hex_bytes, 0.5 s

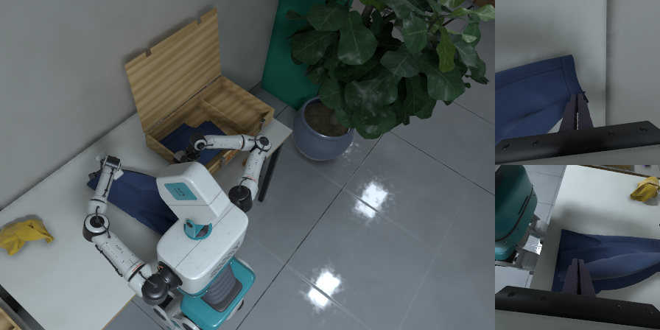R -109 1573 937, -32 85 -41, -80 0 60, 3. L -445 1628 1058, -29 83 47, -69 -52 50, 4. Base. Camera 2528, 11 82 57, 99 -13 0

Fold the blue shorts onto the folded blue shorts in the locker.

BDA7E371681095A7F1FEB9268CD66488F8FC8D2FCF800800800
